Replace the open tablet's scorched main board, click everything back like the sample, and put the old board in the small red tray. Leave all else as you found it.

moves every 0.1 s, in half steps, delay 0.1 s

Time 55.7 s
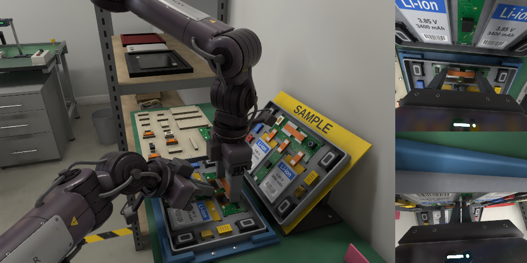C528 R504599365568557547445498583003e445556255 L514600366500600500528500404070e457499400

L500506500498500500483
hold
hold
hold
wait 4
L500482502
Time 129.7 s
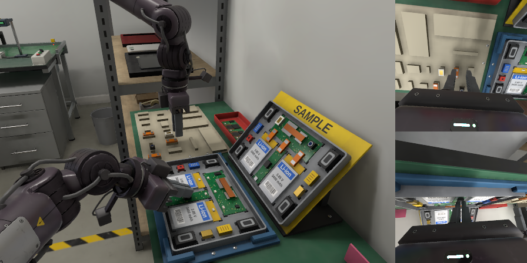C528 R493597361567559545445499583003e443555251 L481594422501600500528500404024e419488442

L468506548
L478508534
L488512518
L497512505
L498508500
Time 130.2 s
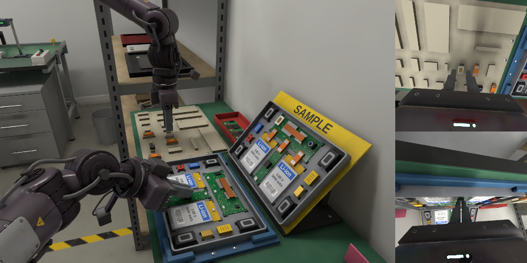C528 R493597361567559545445499583003e443555251 L475596431500600500528500404024e413489444

hold
hold
L500498498
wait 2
L503498497
hold
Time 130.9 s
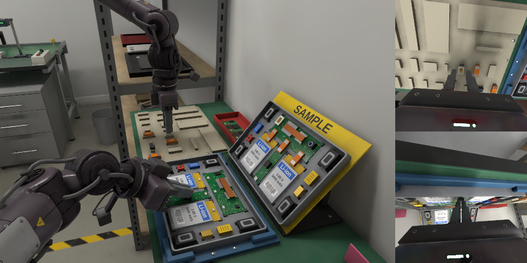C528 R493597361567559545445499583003e443555251 L475596430500600500528500404024e413489444

hold
L500498498
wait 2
L500510498
L499520498e511504496
L499520498e509500496
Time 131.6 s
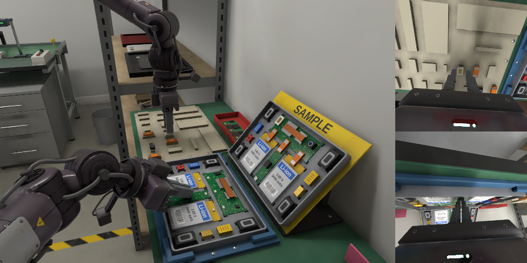C528 R493597361567559545445499583003e443556251 L475599430500600500528500404024e415489444

L502514499
L500510498
L499506498
hold
hold
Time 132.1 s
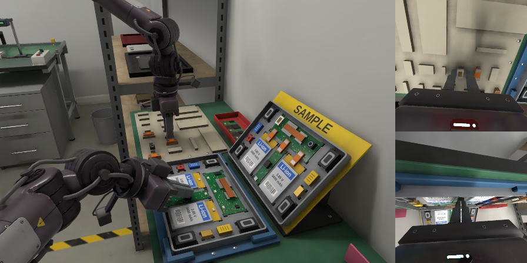C528 R493597361567559545445499583003e443556251 L475601430500600500528500404024e416490443

L500500498500500500483
hold
hold
hold
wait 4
L500486500
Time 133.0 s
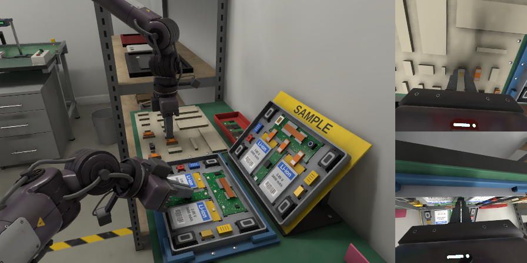C528 R493597361567559545445499583003e443556251 L475601430500600500528500404015e416490443

L500472498
L507468487
L516472475
L529478457
L541484440
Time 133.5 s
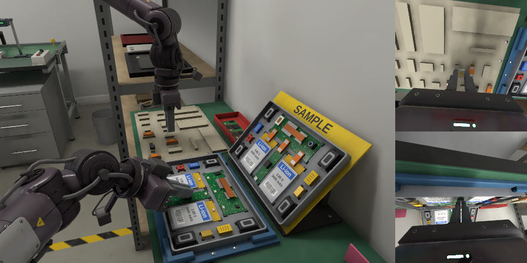C528 R493597361567559545445499583003e443556251 L479594425500600500528500404015e417488443

L553492424
L559498413
L562498410
L562498410
L560500411e574506437
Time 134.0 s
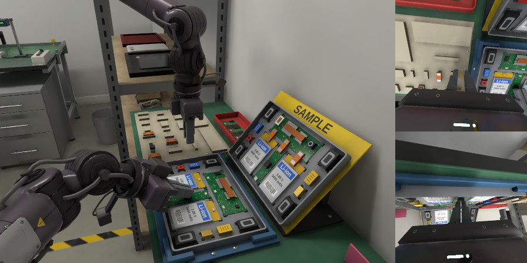C528 R493597361567559545445499583003e443556251 L495593403500600500528500404015e436490431

L557500415
L551500424
L544502436
L534504451
L525508463
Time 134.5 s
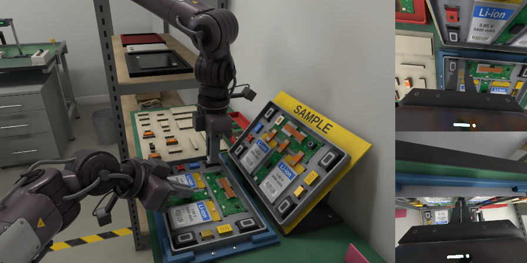C528 R493597361567559545445499583003e443556251 L508594383500600500528500404015e450492415

L513510478
L504510493
L500508502
hold
hold
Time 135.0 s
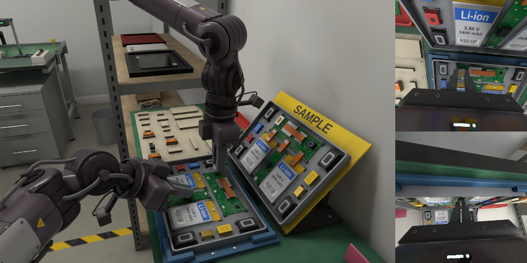C528 R493597361567559545445499583003e443556251 L510596381500600500528500404015e452494412

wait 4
L498500501
hold
hold
L500500500
hold
L500506500
L498514500
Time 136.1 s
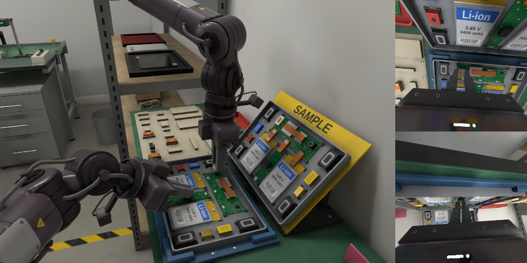C528 R493597361567559545445499583003e443556251 L510596381500600500528500404015e451494412

L498518500
L500516500
L500512500
L500508500
L500508498
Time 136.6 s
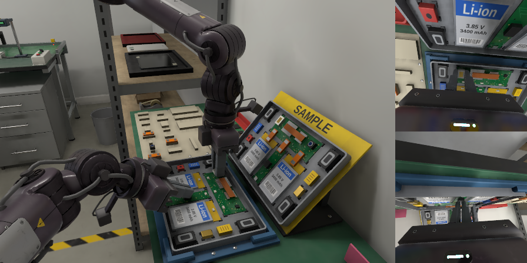C528 R493597361567559545445499583003e443556251 L510600381500600500528500404015e452496411

L500512500
L498520500
L498526500
L498532500
L500534500
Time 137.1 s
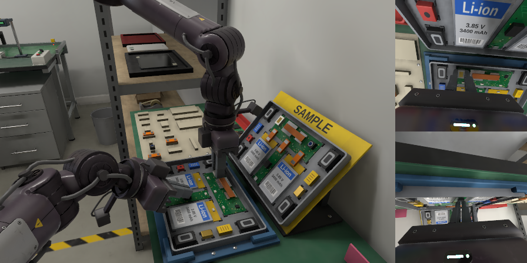C528 R493597361567559545445499583003e443556251 L510601381501600500528500404015e452497410

hold
hold
L498528500
L498518500
L498508500
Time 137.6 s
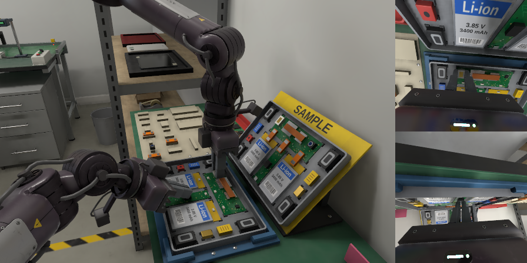C528 R493597361567559545445499583003e443556251 L510601381501600500528500404015e452497411

L498500500
L500498500
hold
hold
L500496500
hold
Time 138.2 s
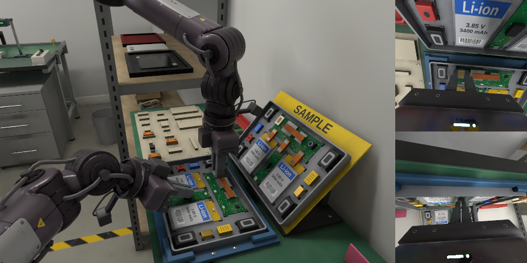C528 R493597361567559545445499583003e443556251 L510601381500600500528500404015e452497411

hold
L500498500
L500500500500500500510
L500500500500500500506
hold
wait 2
